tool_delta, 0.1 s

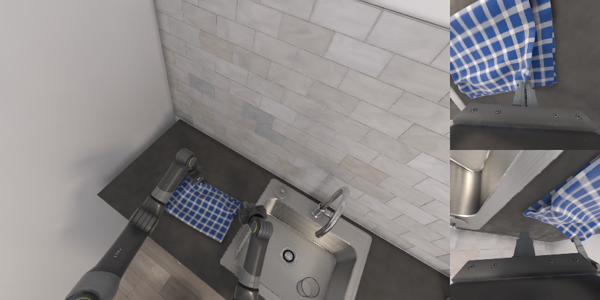R 152 1012 388, -17 68 71, -97 0 -23, 0. L -83 1022 504, 15 99 -1, -61 10 78, 2. Camera 1267, 5 83 56, 100 -6 0

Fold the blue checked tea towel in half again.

R500500500500500500501 L502480498508503517498
